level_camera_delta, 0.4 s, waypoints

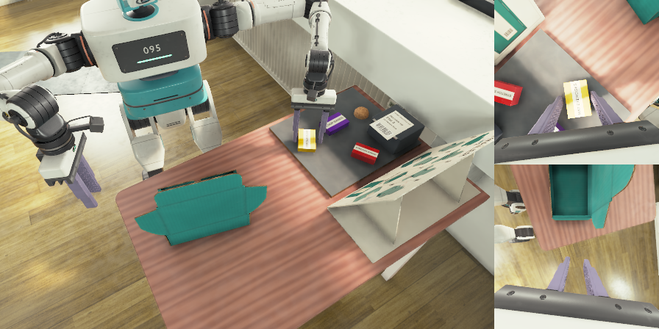R -374 657 409, 3 100 -9, 11 -9 -99, 34. L 176 837 729, -3 97 -25, -99 0 11, 70. Base. Camera 1608, -2 80 60, 100 3 0

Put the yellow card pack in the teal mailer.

R500500500500500500500 L500500500500499501494 B499500500
